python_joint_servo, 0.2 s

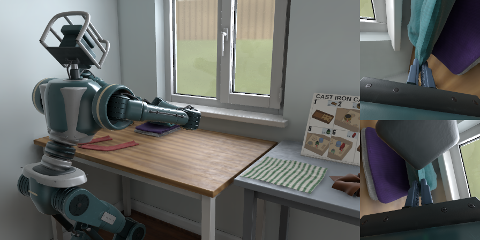R joints 73 34 -81 107 -150 47 -19, 574 -5 878, 73 50 -47, 53 3 85, 7. L joints 102 26 -114 110 37 -89 14, 562 138 878, 80 30 -51, -53 -3 -85, 7. Torso joints 262. Base. Camera -795 -1153 1291, 78 58 -24, 59 -80 -1
right.servo_j([1.278, 0.596, -1.417, 1.864, -2.616, 0.821, -0.336])
right.gripper.move(0.007)
left.servo_j([1.787, 0.459, -1.987, 1.927, 0.651, -1.547, 0.251])
left.gripper.move(0.007)
torso.move(0.262)
base.move(0.000, 0.000, 0.000)

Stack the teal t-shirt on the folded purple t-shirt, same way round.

right.servo_j([1.237, 0.607, -1.419, 1.899, -2.673, 0.831, -0.308])
right.gripper.move(0.005)
left.servo_j([1.766, 0.456, -2.006, 1.959, 0.624, -1.570, 0.294])
left.gripper.move(0.006)
